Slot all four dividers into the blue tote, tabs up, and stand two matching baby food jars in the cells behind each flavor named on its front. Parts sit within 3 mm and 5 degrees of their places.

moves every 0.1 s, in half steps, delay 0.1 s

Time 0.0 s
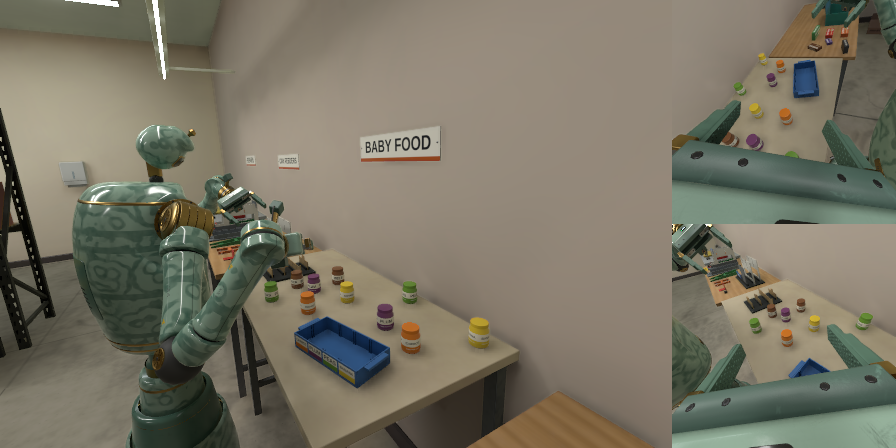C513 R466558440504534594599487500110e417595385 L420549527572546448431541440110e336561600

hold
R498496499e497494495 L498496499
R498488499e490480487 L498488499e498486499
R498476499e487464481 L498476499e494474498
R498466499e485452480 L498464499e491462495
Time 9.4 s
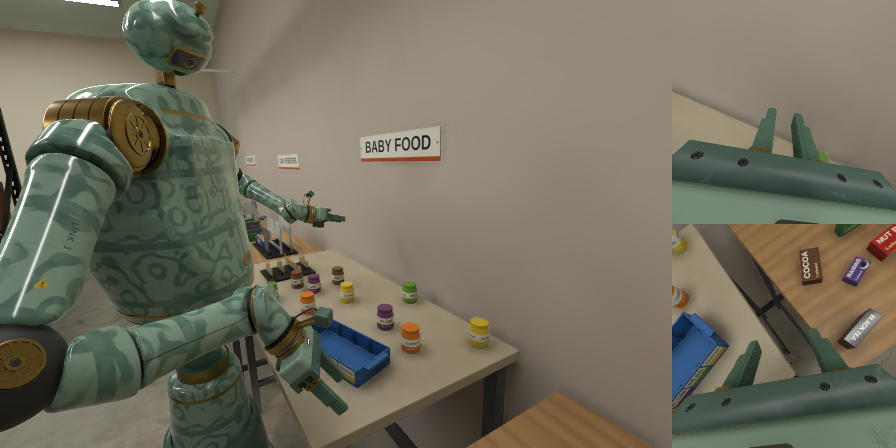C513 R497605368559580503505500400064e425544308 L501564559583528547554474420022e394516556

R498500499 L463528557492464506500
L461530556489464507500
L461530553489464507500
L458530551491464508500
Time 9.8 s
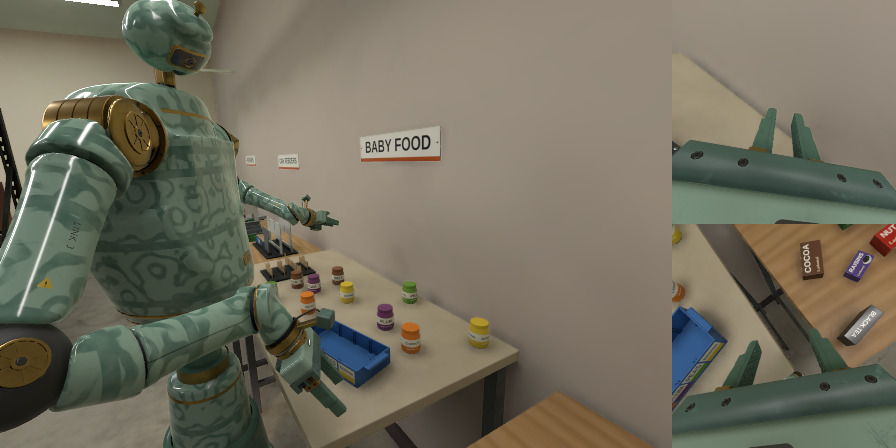C513 R496606368557582503506500400064e425544308 L493571572566536565575472440022e391522552

L456530549491466508500
L453532550491466508500
L452534548490466509500
L453534544488466508500
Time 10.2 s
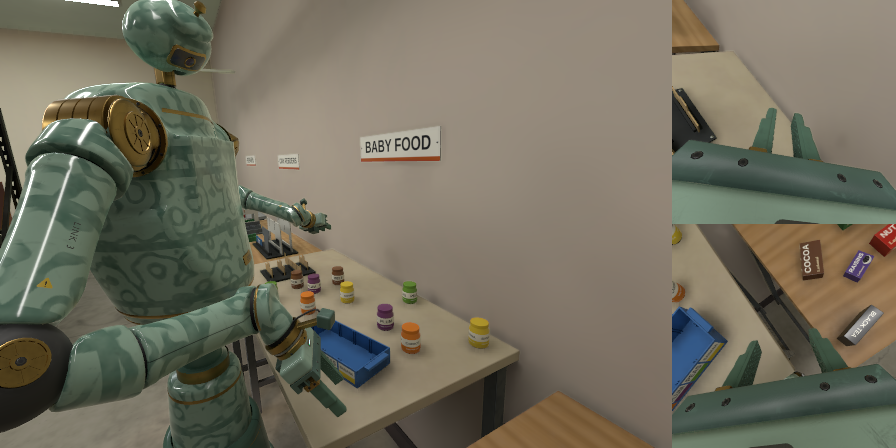C513 R496606368557582503505500400064e425544308 L483578583545545577589473464022e391528549

L451536543488466508500
L447538542487466510500
L445538540487466510500
L444540539485468508500
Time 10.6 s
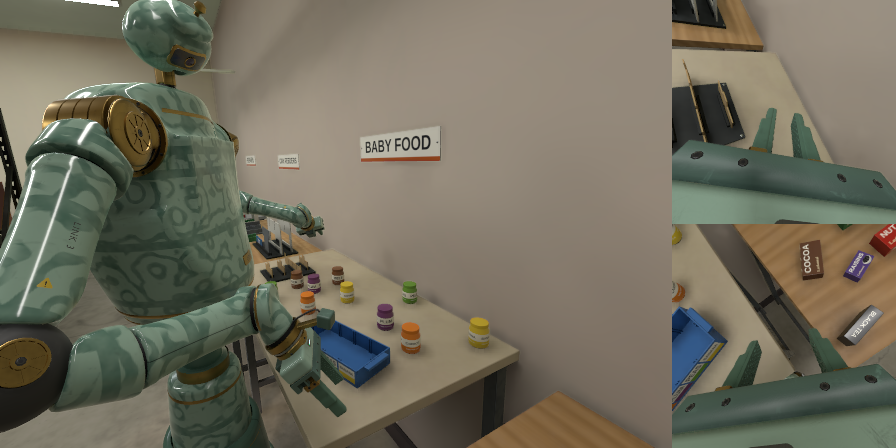C513 R496606368557582503505500400064e425544308 L472587593521555581597477490022e391533546

L442542535484468510500
L439546533482468509500
L439546530481470507500
L436548527480472509500
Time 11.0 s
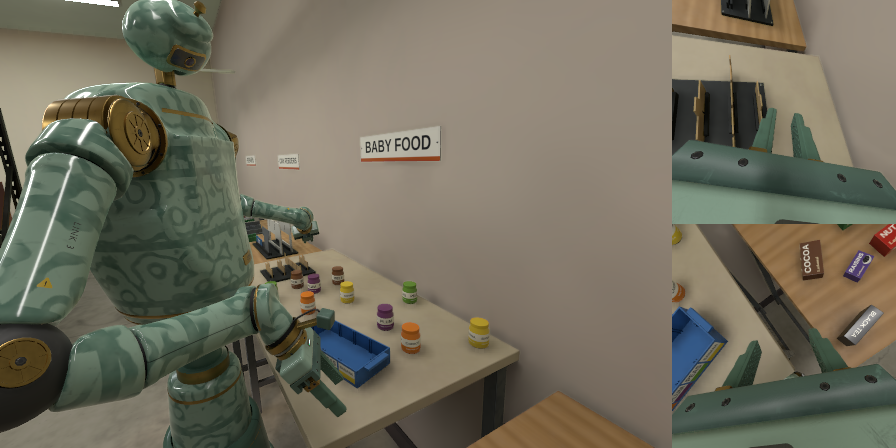C513 R496606368557582503505500400064e425544308 L459597601497566575597484517022e394537544

L433552525478474508500
L431556523474474507500
L438550518478478505500
L451538512482486503500
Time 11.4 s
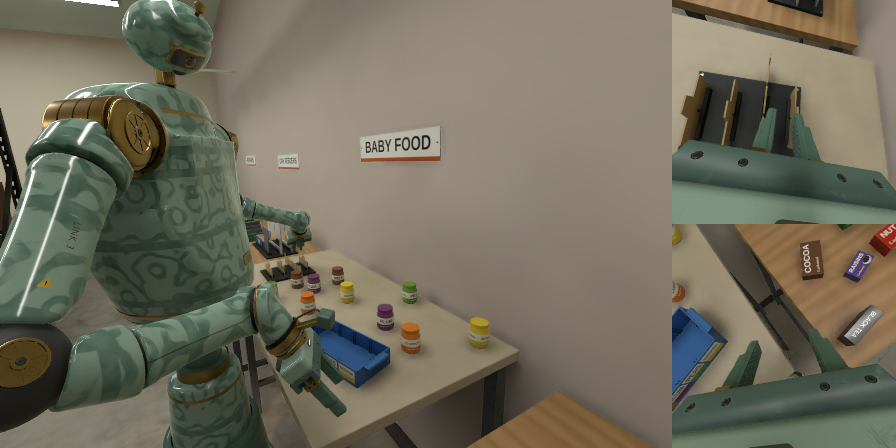C513 R496606368558582503505500400064e425544308 L444609607479577560592495539022e396538544

L472522505489492501500
L492506501
L498500499
hold
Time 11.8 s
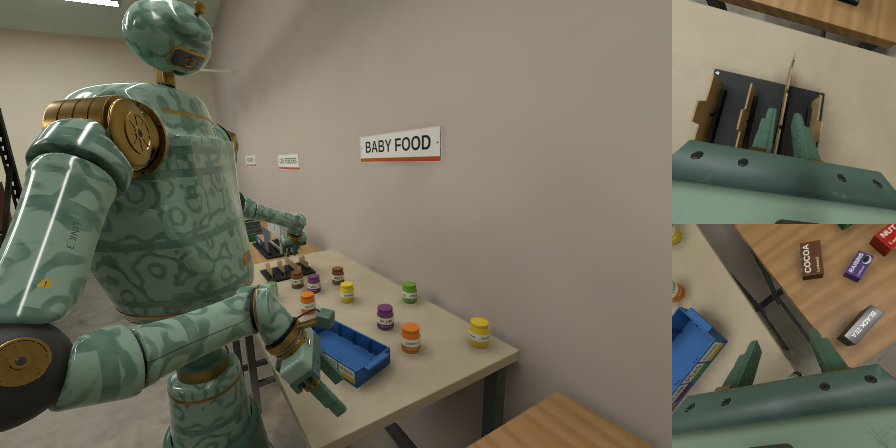C513 R496606368558582503505500400064e425544308 L438614609474582551589500546022e397538544

L500500500
L502518501
L502540501
L502550501
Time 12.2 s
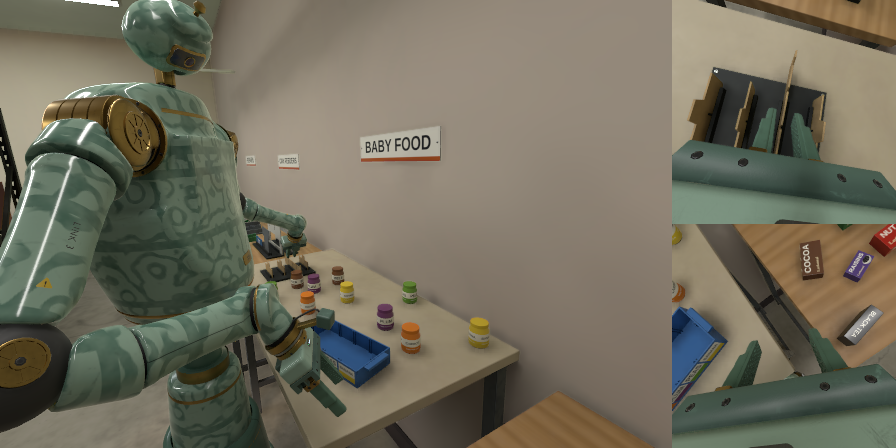C513 R496606368558582503505500400064e425544308 L437617609474582551589500545022e398539544

L500548500
L500534500
L500520500500500497478
L500508500
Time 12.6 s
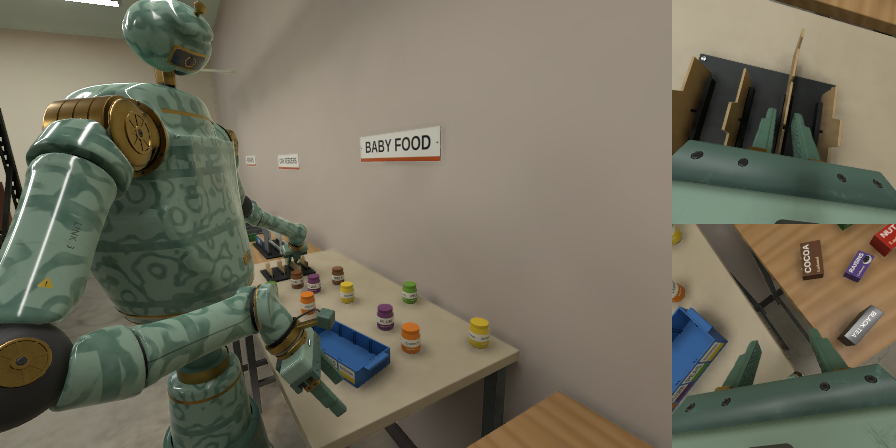C513 R496606368557582503505500400064e425544308 L438626609474582551589500546022e405543541

L498502499500500500500
hold
L500498500
L500480500500502500500
L503454500500506500500
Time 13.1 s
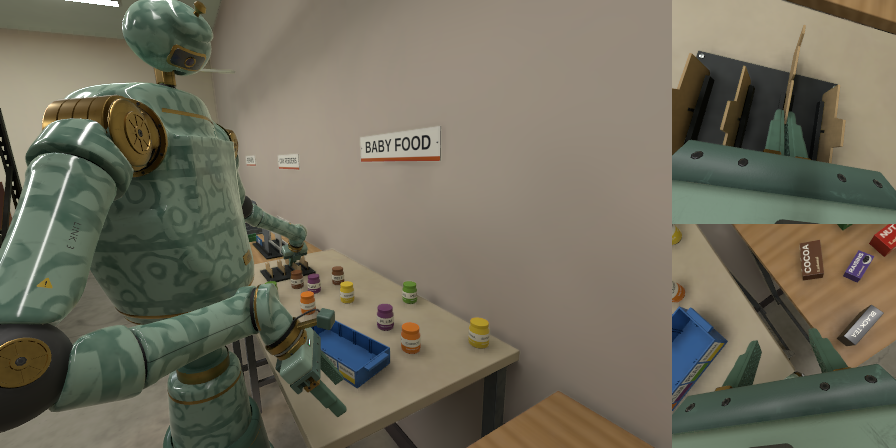C513 R496606368557582503505500400064e425544308 L438627609474582551589499546002e405543541

L506430490500520500500
L513416475500536500500
L525430445500546500500
L535458417500548500500
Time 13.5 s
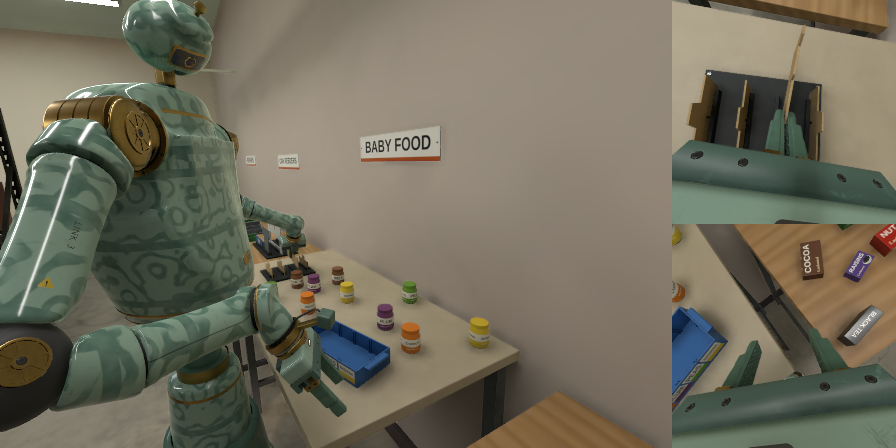C513 R496606368558582503505500400064e425544308 L439613606483582555595499531002e392535545

L539482403500548500500
L542496400499548502500
L540502398499548502500
L540502396498548499500
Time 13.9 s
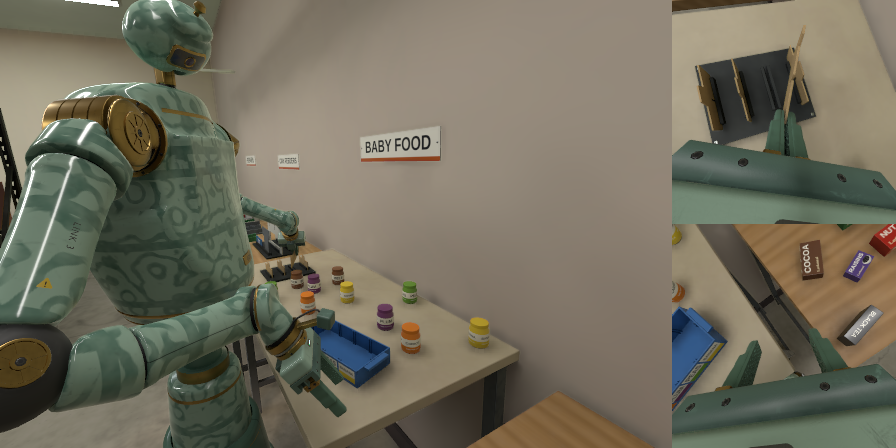C513 R496606368558582503505500400064e425544308 L448607586503582558600500495002e382529545

L540502396498550499500
L540502396500550500500e495504496
L540502393500548500500
L541500391498548499500
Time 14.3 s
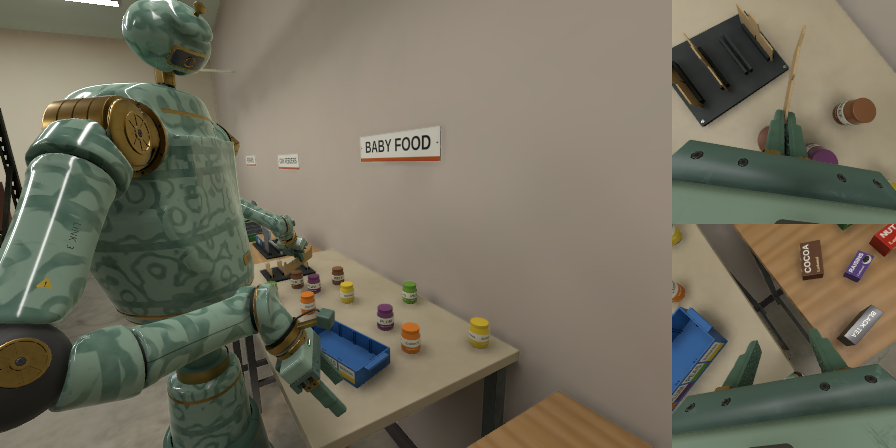C513 R496606368557582503505500400064e425544308 L456607564524582553591500459002e380529544

L540500393497548500500
L540500393498550499500
L540500393498550499500
L540502393500548500500
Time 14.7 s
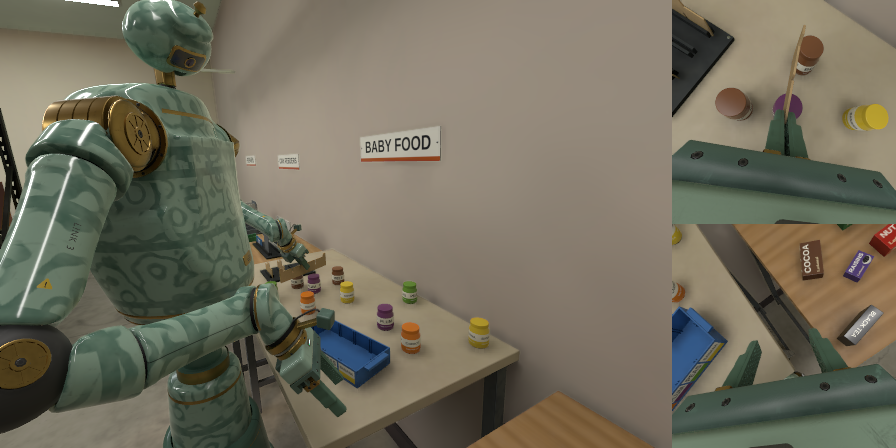C513 R496606368557582503505500400064e425544308 L465607540541582541571500429002e383531544

L538502391500548500500e528528492
L538500391498550499500e530528489
L536500392497550500500
L537500390499550502500
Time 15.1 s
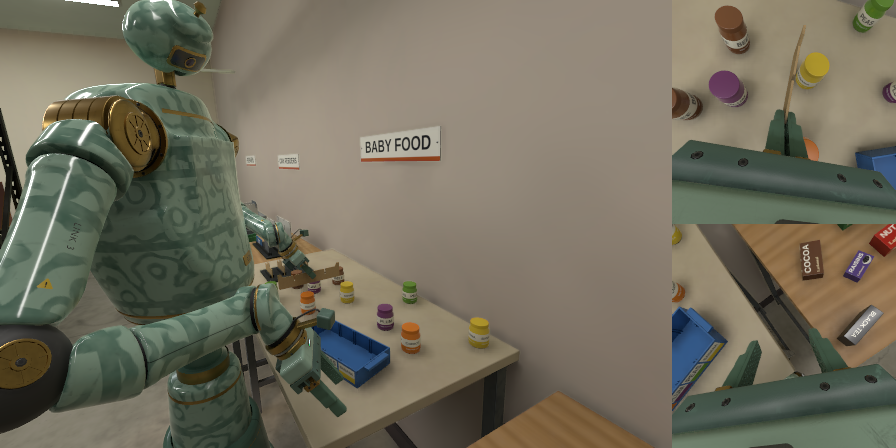C513 R496606368558582503505500400064e425544308 L474608516553581524541500409002e389537542

L537500390500548500500
L537500390498548499500
L534500390497550500500
L533500389499550502500
